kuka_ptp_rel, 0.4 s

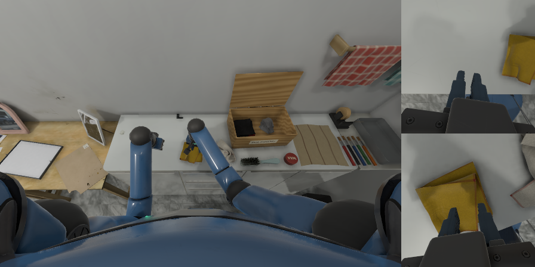R joints -31 18 84 0 -101 48, 483 24 57, 2 1 -100, -31 -95 -2, 33. L joints 0 -3 125 0 -103 -10, 455 217 140, 31 0 -95, -17 -98 -6, 14. Torso joints 717. Base. Head 0 58. Camera 99 0 832, 53 0 -85, 0 -100 0

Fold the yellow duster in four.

R: PTP_REL {A1 0.09, A2 0.40, A3 -4.67, A4 0.07, A5 2.94, A6 5.09}
L: PTP_REL {A1 -0.02, A2 -0.03, A3 0.05, A4 -0.01, A5 -0.01, A6 0.01}
